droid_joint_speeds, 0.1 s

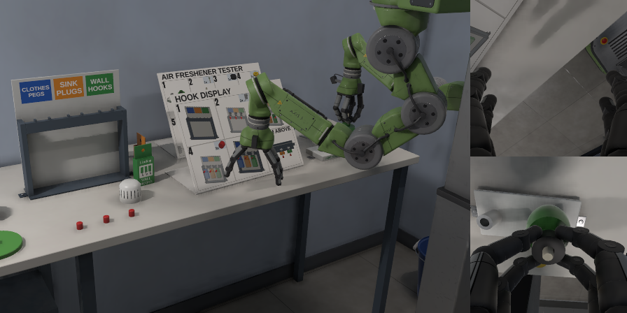R joints -12 1 67 47 114 154 -154, 537 -100 123, 0 -1 -100, 18 -98 1, 13, tips 19 -14 144, 18 15 145, -18 14 145, -18 -15 145. L joints 38 -33 68 83 68 -154 76, 351 397 76, 7 0 -100, -67 -74 -5, 126, tips 18 74 147, 18 -74 147, -18 -74 147, -18 74 147. Torso joints 737. Base. Camera -831 1150 691, 80 -47 -37, -49 -87 3

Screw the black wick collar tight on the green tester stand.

[0.00, 0.14, -0.33, 0.29, -0.35, 0.39, 1.60, 1.00, 0.000, 0.000, 0.000, 0.000, 0.000, 0.000, 0.000, 0.000, 0.000, 0.000, 0.000, 0.000, 0.00, 0.00, 0.00, 0.00, 0.00, 0.00, 0.00, 0.00, 0.000, 0.000, 0.000, 0.000, 0.000, 0.000, 0.000, 0.000, 0.000, 0.000, 0.000, 0.000, 0.000, 0.000, 0.000, 0.00]
